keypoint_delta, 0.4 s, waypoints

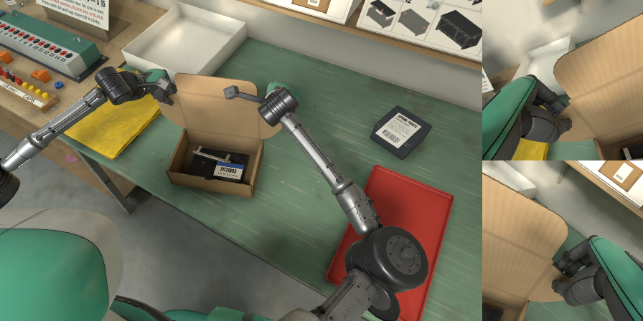R 38 641 581, -12 97 21, 29 -16 94, 0, tips 17 38 124, 27 49 124, 4 51 124, -12 52 121, -28 50 109. L -231 639 639, 19 97 13, -13 15 -98, 0, tips 14 -40 124, 18 -52 125, 4 -52 125, -13 -51 122, -28 -51 110. Base. Camera 838, -5 83 56, 100 6 0

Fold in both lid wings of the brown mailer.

R495498504500501489510505485t501524489i492487494m500495497r500496498l500500500 L506498503496500490485504490t504474488i501515493m501506497r501503498l501500500 B500500500
